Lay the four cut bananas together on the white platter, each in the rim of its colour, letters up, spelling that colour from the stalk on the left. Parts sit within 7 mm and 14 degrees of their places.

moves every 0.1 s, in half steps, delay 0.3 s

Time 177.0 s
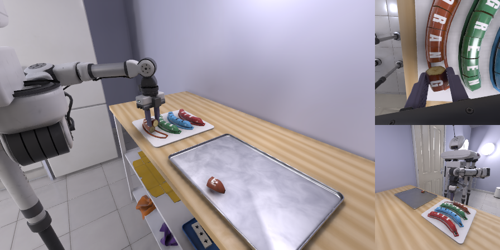C526 R458581424500600500565500576032e369528412

R499530501500502500500
R499520501500502500512
R499510501
R499504499500498500500
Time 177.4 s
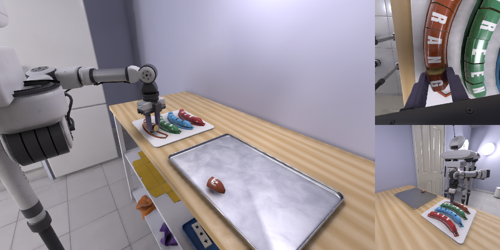C526 R458587425500600500566500575032e368531413

R499502499
hold
hold
hold
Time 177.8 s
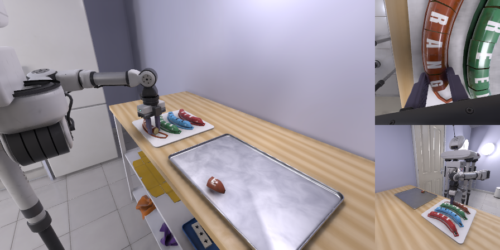C526 R458589425500600500566500575043e368532413

hold
hold
hold
R500486500
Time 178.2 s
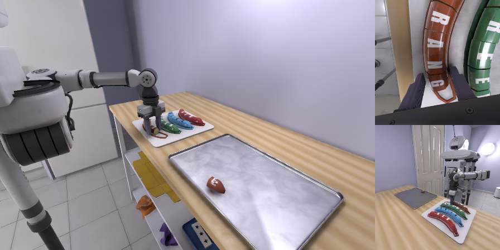C526 R458589425500600500566500575044e368532413

R500470500
R503456497
R508450491
R519454474
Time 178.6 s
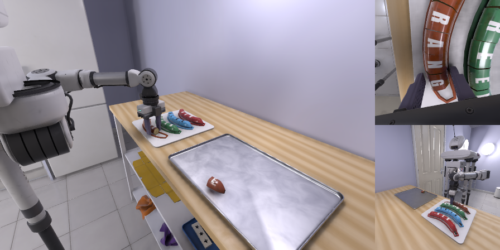C526 R458587425500600500566500575044e368530412

R530466455501498501500
R545478436
R556488421
R560494414
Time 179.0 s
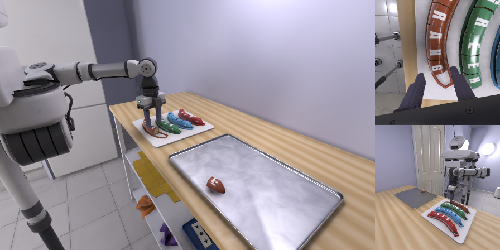C526 R461578421500600500566500575044e371525413

R561498412
R561500412
R561502409
R561500409499498499500
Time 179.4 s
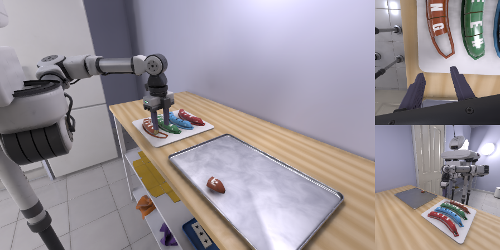C526 R472575404499600501565500576044e385519418

R562500411
R561500412
R561500412e611500503
R562500411e618518502
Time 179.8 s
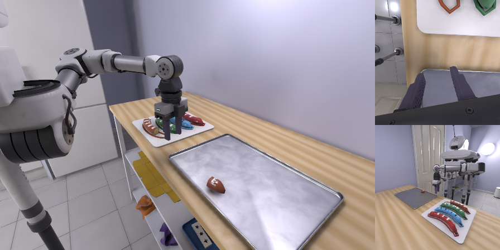C526 R485575385500600500565500576044e405514421

R562502411e617510490
R558506415e608492477
R554510420e599490471
R548516430500498500500e588500472
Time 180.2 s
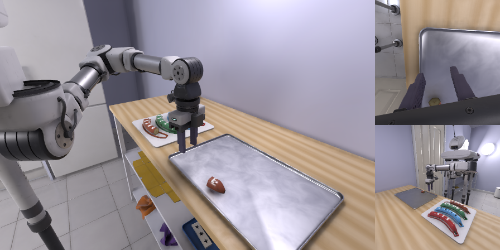C526 R499575365500600500565500576044e430515421

R541520443e570500474
R529518459e550506481
R517512475e531504487
R508508488
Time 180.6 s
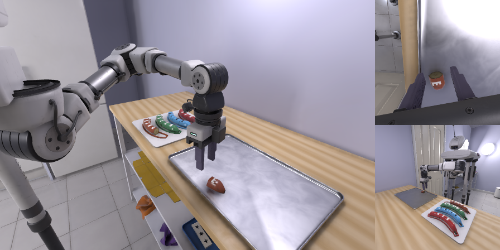C526 R509578349499600500564500577044e450514414

hold
hold
hold
R500518500
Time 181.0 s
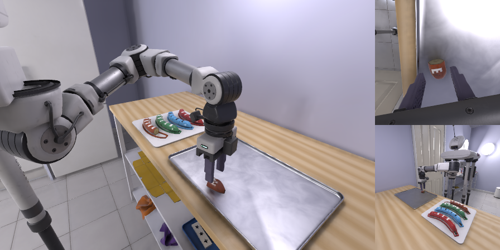C526 R513581344499600500564500577044e454514412

R500538500
R500546500
R499542501499502499488
R499526499
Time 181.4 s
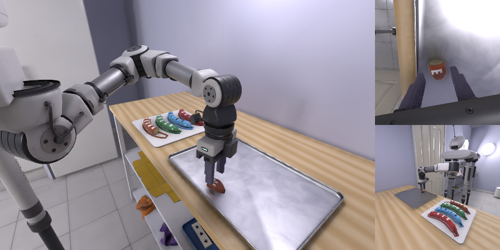C526 R513584344500600500564500577044e455516413

R500510500501500499500
hold
hold
hold
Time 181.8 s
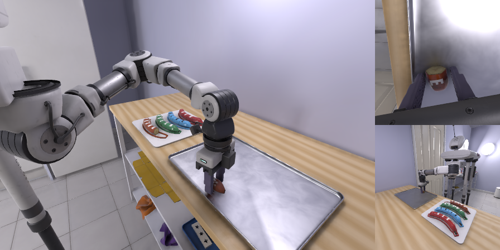C526 R513590344500600500564500577040e455519413

hold
hold
R500486500
R499472501
R497456503
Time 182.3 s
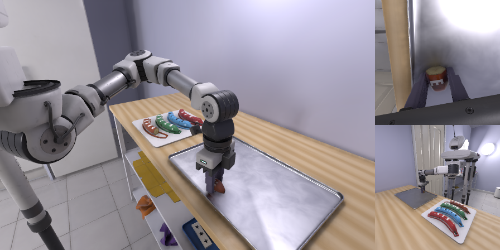C526 R513590344500600500564500577033e455518413

R495448509
R486454525499498501500
R472464542
R460472561500496500500
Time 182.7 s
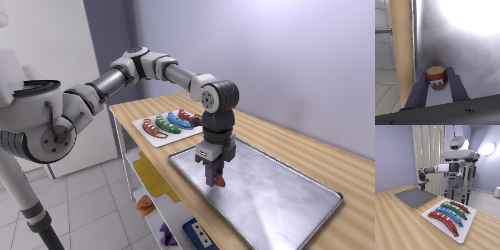C526 R512582345501600500564499577033e453515413

R451478575500496500500
R447488582500496500500
R446496583500494500500
R446500583501494501500
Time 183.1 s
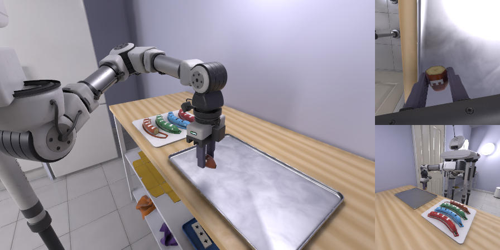C526 R505576357500600500562500578033e437513418

R446500583501496501500
R446500583500496500500
R447500585500494500500
R447500585
